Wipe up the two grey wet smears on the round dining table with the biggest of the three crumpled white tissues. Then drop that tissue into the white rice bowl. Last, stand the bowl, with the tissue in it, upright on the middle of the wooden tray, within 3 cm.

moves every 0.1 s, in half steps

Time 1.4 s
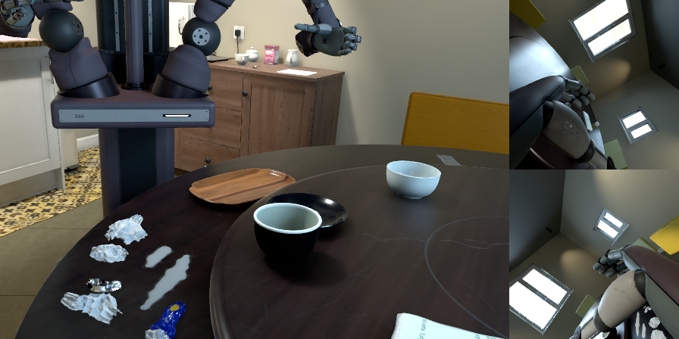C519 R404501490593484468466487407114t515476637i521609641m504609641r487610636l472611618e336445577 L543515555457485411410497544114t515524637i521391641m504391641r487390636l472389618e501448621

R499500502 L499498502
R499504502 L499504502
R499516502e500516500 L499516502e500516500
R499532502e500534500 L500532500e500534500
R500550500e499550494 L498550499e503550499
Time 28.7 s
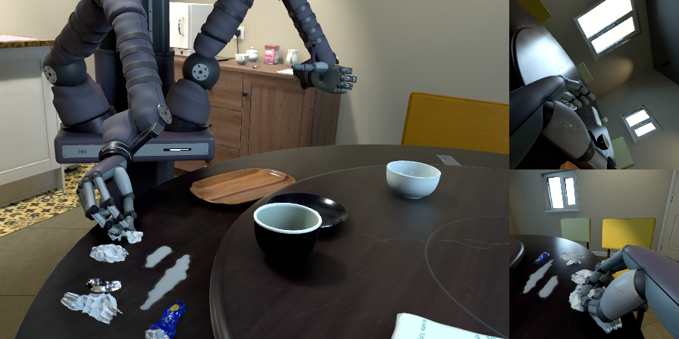C519 R447597436543570444447470421000t517534640i524545641m507554641r491532570l478532562e417498542 L543540555457485411410497544114t515524637i521391641m504391641r487390636l472389618e500473621

Rt498505500m500494500
Rt499506499m500493499
Rt499506499m500493499
Rm499492498
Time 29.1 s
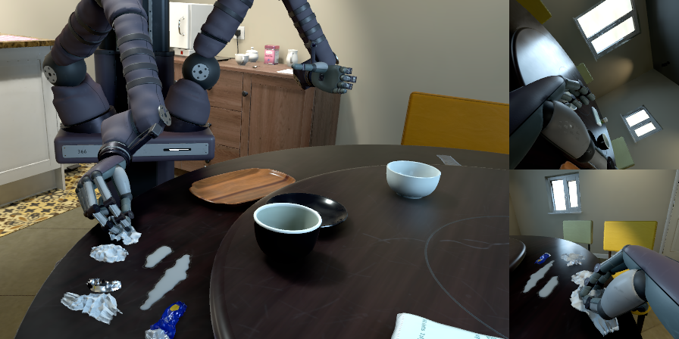C519 R446597436543570443448468421000t515538640i525544642m507552642r491532570l478532562e417498542 L543540555457485411410497544114t515524637i521391641m504391641r487390636l472389618e500473621

Rm499492498
Rm499491498
R502508504
R502504504m499491498
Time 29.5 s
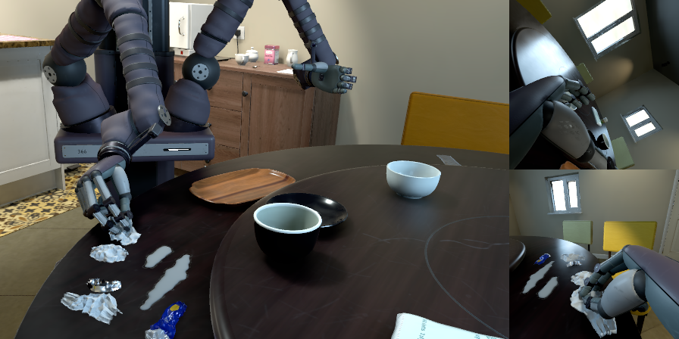C519 R446596436543570443448468421000t514538640i525544642m507551643r491532570l478532562e417498542 L543540555457485411410497544114t515524637i521391641m504391641r487390636l472389618e500473621

R502502504t501506498i498496498m499494497r500500499
R502498504t502511496i497494497m499492495r500501497l500501498
R501494503t502515495i497492496m499490494r500500496l500500497
R501486503r500500496l500500497
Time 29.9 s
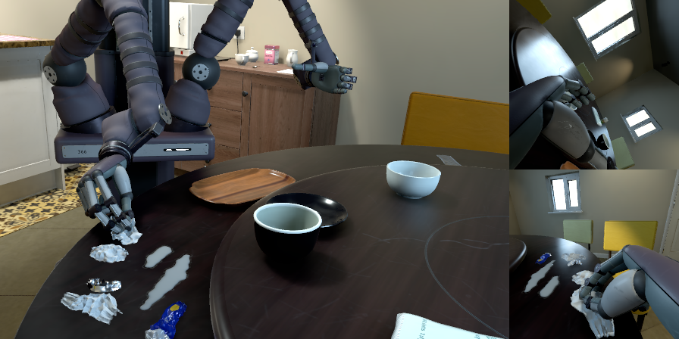C519 R447596437543571444448469421000t514538640i524543641m507550642r491533567l478532560e417498542 L543540555457485411410497544114t515524637i521391641m504391641r487390636l472389618e500473621

R502476501t502513495r500501496l500501497
R504464500t502510497i498496498m499492496r500501496l500501497
R506456499t501507498m499493497r500501497l500501497
R508452498r500501497l500501497
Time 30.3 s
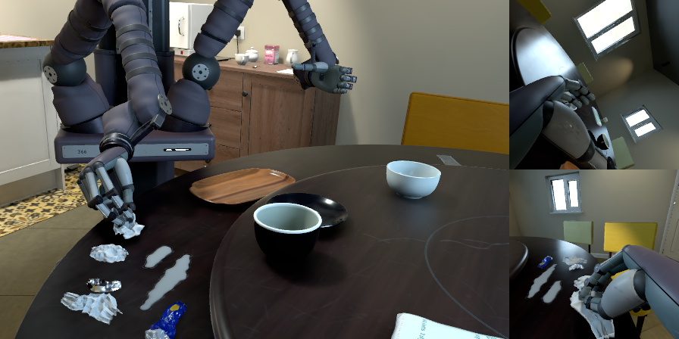C519 R448591437543571444448469420000t514538640i524543641m507550642r491533562l478533556e415495544 L543540555457485411410497544114t515524637i521391641m504391641r487390636l472389618e500473621

R506456499
R504466498r500501499
R503478499
R502488501
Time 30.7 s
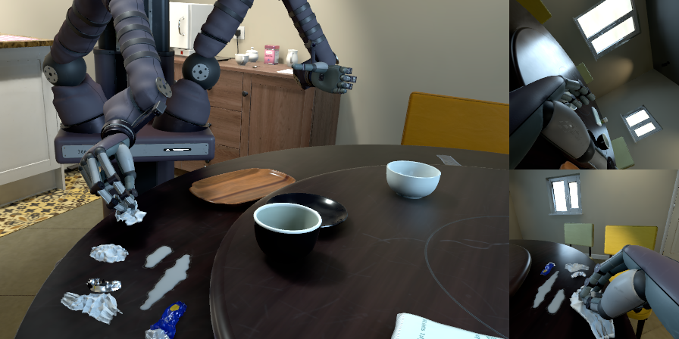C519 R449585436543571444448469420000t514538640i524543641m507550642r491535561l478534555e414492546 L543540555457485411410497544114t515524637i521391641m504391641r487390636l472389618e500473621

R499494502
hold
hold
R504498493
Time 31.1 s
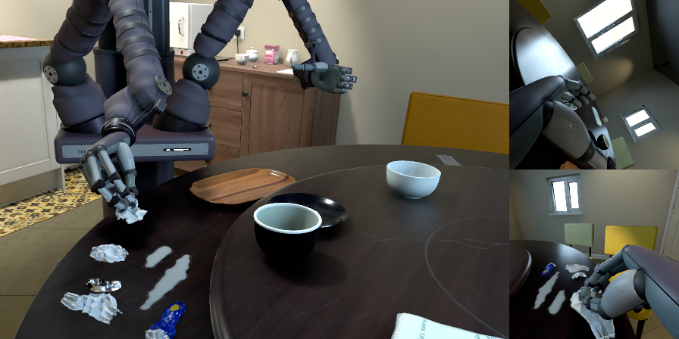C519 R449585436543571444448469420000t514538640i524543641m507550642r491535561l478534555e413491546 L543540555457485411410497544114t515524637i521391641m504391641r487390636l472389618e500473621

R512498484
R528496463501498498500
R540496445
R556494422499496497500
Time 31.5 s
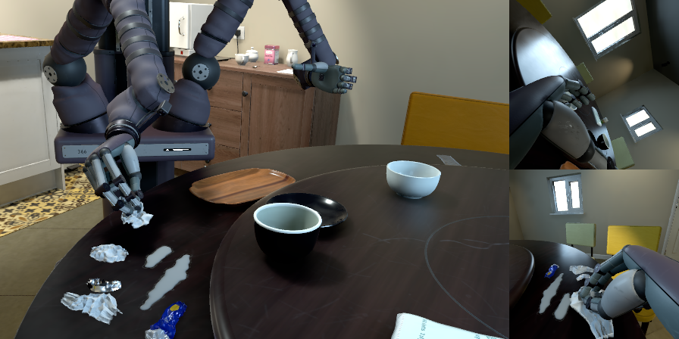C519 R453585431544571444448469420000t514538640i524543641m507550642r491535561l478534555e415494543 L543540555457485411410497544114t515524637i521391641m504391641r487390636l472389618e500473621

R566496407
R565500397498496499500t502509497
R558504392499496497500t502510497m499493496
R542512392t502511497i498495498m499492496r500501499l500501499
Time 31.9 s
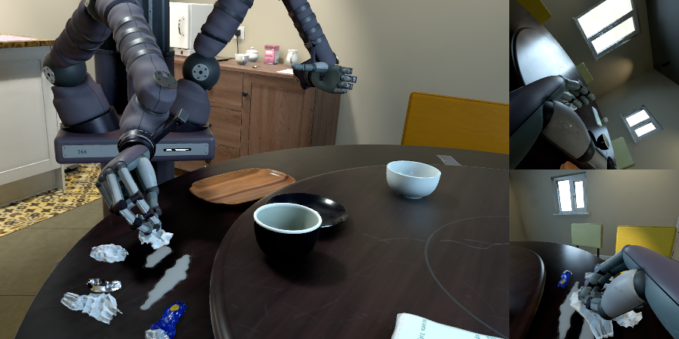C519 R465585414545570445450469419000t514538640i524543641m506550642r491535561l478534555e415507532 L543540555457485411410497544114t515524637i521391641m504391641r487390636l472389618e500473621

R529520393t502512496r500501498l500501498
R516526404t502513495i498494497m500491495r500501498
R508530415t502514495i497493497
R502532437r500500499l499501499
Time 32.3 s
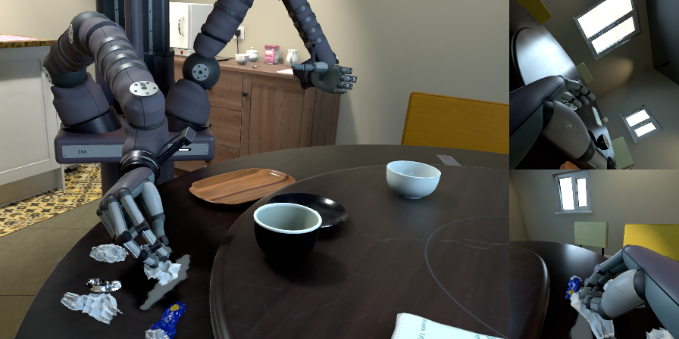C519 R469589397546570446450470419000t514538640i524542641m507549642r491536558l478535553e410524518 L543540555457485411410497544114t515524637i521391641m504391641r487390636l472389618e500473621

R498534454
R498532470
R498526480t502512496i498494497m499492496
R497516489t501509498i499496498m499493497
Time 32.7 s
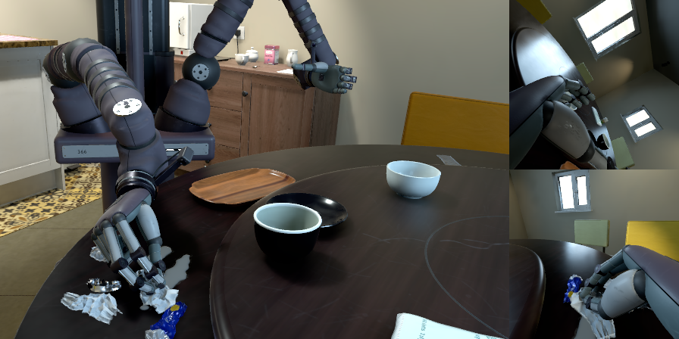C519 R469595390546570446450470419000t514538640i524542641m507549642r491536558l477536552e408537514 L543540555457485411410497544114t515524637i521391641m504391641r487390636l472389618e500473621

Rt501508498i499497498m500494497r500500501l501499501
Rm500494497r500499502l501499502
hold
Rr500499502l500499502
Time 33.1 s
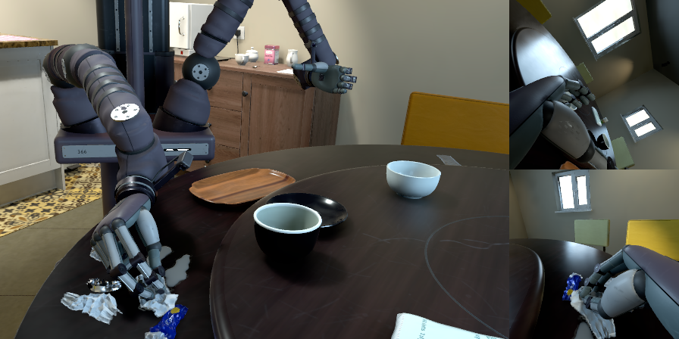C519 R469596390546570445450470419000t514538640i524543641m507549642r491535560l478535554e408539513 L543540555457485411410497544114t515524637i521391641m504391641r487390636l472389618e500473621

hold
hold
R497498501
R497498498
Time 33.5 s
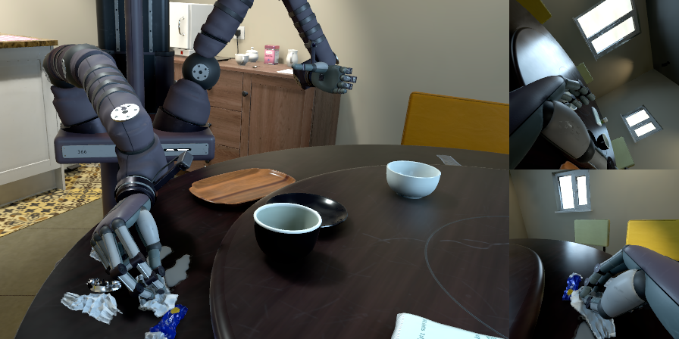C519 R469596390546570445450470419000t514538640i524543641m507549642r491535561l477534555e408539513 L543540555457485411410497544114t515524637i521391641m504391641r487390636l472389618e500473621

R495498497
R495498497499500502500
R495498497
R495498497497500501500
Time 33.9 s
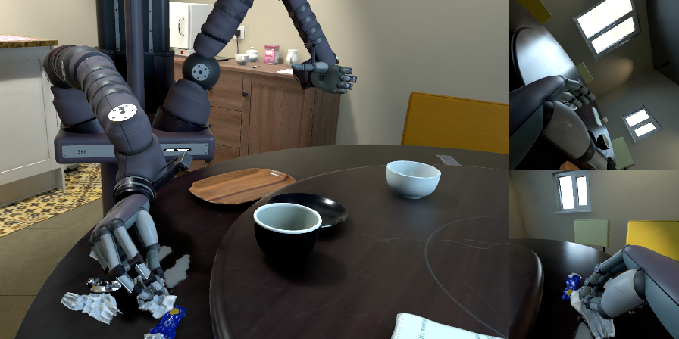C519 R469596389546570445450469419000t514538640i524543641m507549642r491535561l477534555e408540513 L543540555457485411410497544114t515524637i521391641m504391641r487390636l472389618e500473621

R495498497
hold
R498496503
R500496507
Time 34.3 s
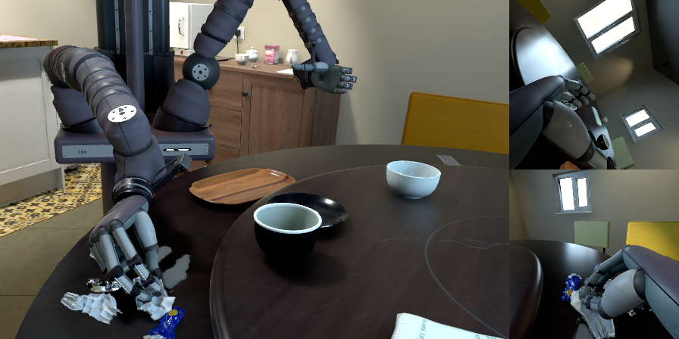C519 R469596388546569445450468419000t514538640i524543641m507549642r491535561l477534555e408541513 L543540555457485411410497544114t515524637i521391641m504391641r487390636l472389618e500473621

R503496511
R504498512
R504498512
R503498511
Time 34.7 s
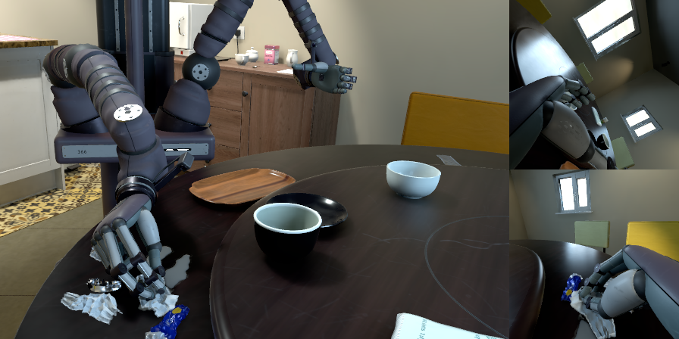C519 R470596390546569445450468419000t514538640i524543641m507549642r491535561l477534555e409539514 L543540555457485411410497544114t515524637i521391641m504391641r487390636l472389618e500473621

R501496510
R500496512
R501498513
R503498511
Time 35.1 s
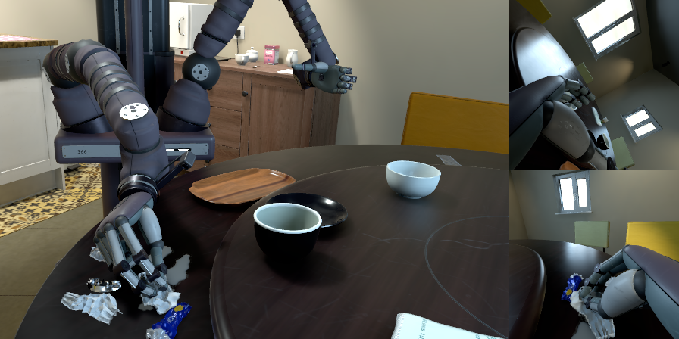C519 R470596391546569444450468419000t514538640i524543641m507549642r491535561l477534555e410537515 L543540555457485411410497544114t515524637i521391641m504391641r487390636l472389618e500473621

R503500511
R501498510
R501498513
R501498513
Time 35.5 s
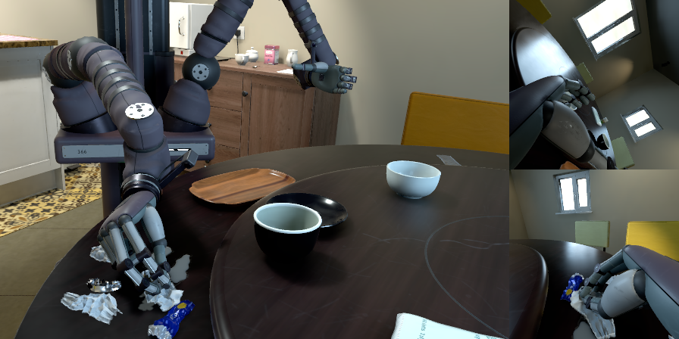C519 R471596393546569445450468419000t514538640i524543641m507549642r491535561l477534555e411535516 L543540555457485411410497544114t515524637i521391641m504391641r487390636l472389618e500473621

R503498514
R503496514
R501496513
R501498513
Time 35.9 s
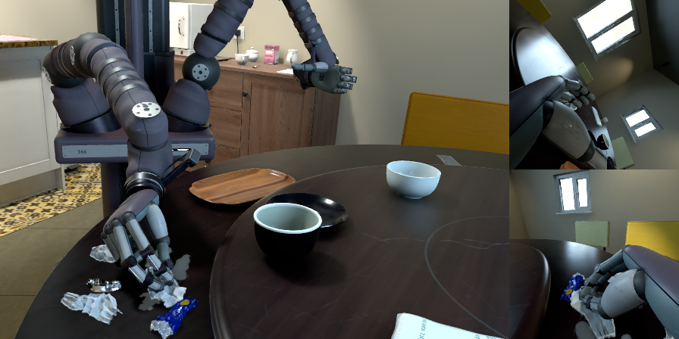C519 R472596395546569445450468419000t514538640i524543641m507549642r491535561l477534555e412533517 L543540555457485411410497544114t515524637i521391641m504391641r487390636l472389618e500473621

R503498514
R503500514
R503498514
R501498513e512492510
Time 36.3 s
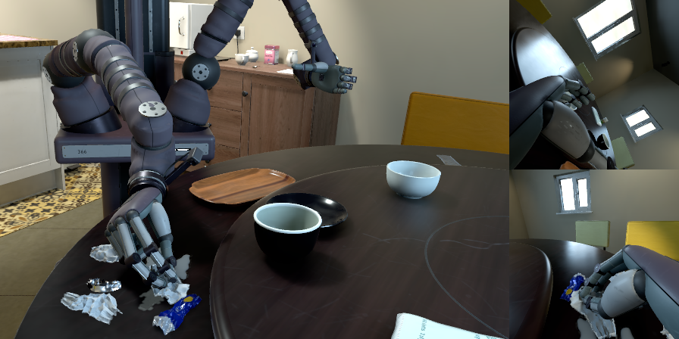C519 R472596397546569445450468419000t514538640i524543641m507549642r491535561l477534555e413531518 L543540555457485411410497544114t515524637i521391641m504391641r487390636l472389618e500473621

R501498513
R503496514
R500498514
R500496514
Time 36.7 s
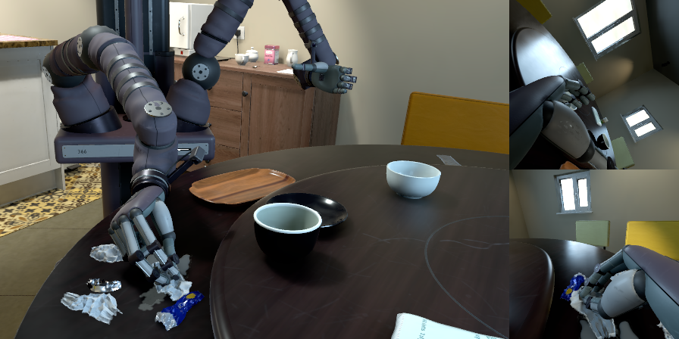C519 R473596399546569445450468419000t514538640i524543641m507549642r491535561l477534555e415529520 L543540555457485411410497544114t515524637i521391641m504391641r487390636l472389618e500473621

R503496514
R503498514
R501498513
R501498513
